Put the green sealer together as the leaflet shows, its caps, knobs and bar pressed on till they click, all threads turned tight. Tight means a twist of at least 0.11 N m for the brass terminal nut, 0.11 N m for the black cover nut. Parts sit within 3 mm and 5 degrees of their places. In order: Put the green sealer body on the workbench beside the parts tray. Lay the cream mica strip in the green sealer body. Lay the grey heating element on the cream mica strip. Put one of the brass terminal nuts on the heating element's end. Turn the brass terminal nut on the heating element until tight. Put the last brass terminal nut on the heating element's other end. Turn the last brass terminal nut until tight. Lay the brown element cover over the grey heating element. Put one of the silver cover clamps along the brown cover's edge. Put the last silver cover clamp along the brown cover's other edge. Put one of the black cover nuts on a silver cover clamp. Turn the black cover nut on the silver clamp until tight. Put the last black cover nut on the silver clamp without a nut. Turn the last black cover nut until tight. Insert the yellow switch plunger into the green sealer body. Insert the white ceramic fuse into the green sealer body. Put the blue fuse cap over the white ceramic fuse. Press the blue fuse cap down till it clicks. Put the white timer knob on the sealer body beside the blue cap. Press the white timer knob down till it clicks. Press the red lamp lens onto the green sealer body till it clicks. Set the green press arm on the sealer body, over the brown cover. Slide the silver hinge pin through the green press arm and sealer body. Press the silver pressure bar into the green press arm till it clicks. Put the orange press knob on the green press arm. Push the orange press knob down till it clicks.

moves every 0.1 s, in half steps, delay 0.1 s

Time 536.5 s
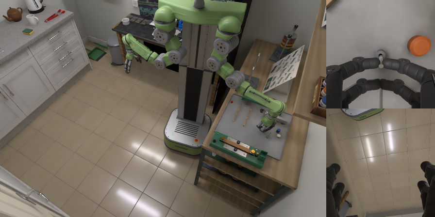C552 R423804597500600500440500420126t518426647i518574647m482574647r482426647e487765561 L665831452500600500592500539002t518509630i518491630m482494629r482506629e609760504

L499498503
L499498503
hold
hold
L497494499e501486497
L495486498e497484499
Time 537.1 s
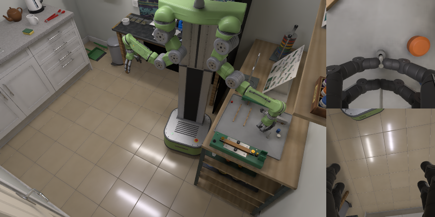C552 R423804597500600500440500420126t518426647i518574647m482574647r482426647e487765561 L665831452500600500592500539002t518509630i518491630m482494629r482506629e609759504

L483478493500504500500
L467478487500508500500
L449476478500514500500
L432478470500516500500
L424480466500520500500
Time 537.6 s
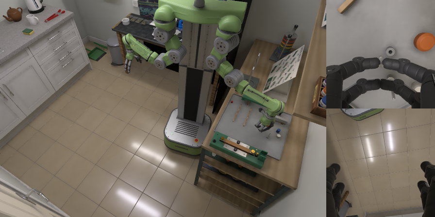C552 R424804597500600500440500420126t518426647i518574647m482574647r482426647e487765561 L657825448500600500595500533002t518509630i518491630m482494629r482506629e604757505

L418480464501520502500
L417480462501522502500
L418480464501522502500
L418480464498522501500
L416480465498520501500
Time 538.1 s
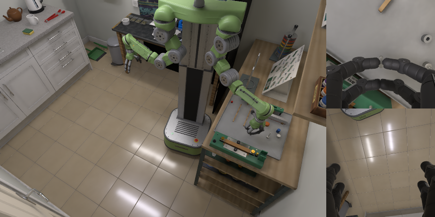C552 R423804597500600500440500420126t518426647i518574647m482574647r482426647e487765561 L636820439501600500599499514002t518509630i518491630m482494629r482506629e597755506

L415482468501520502500
L415480468501522502500
L415482472501522502500
L414480475499520503500
L413480480499520503500
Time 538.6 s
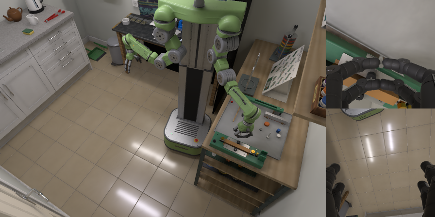C552 R423804597500600500440500420126t518426647i518574647m482574647r482426647e487765561 L614815430501600500600499495002t518509630i518491630m482494629r482506629e592753504

L413480484501522502500
L411482485500522500500
L411486485498522501500
L412492487499522503500
L417502489501520502500
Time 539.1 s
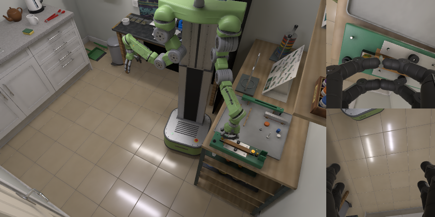C552 R423804597500600500440500420126t518426647i518574647m482574647r482426647e487765561 L590811425501600500597499476002t518509630i518491630m482494629r482506629e587751502

L426514489501518502500
L436524491501514502500
L455528495499510503500
L474528497498506501500
L490522498
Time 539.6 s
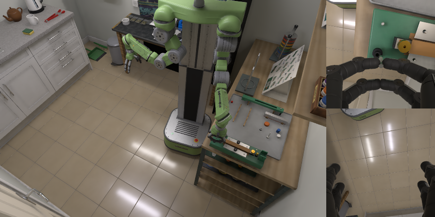C552 R423804597500600500440500420126t518426647i518574647m482574647r482426647e487765561 L574816423500600500593500464002t518509630i518491630m482494629r482506629e583753499

L498514501
L501506502
hold
hold
hold
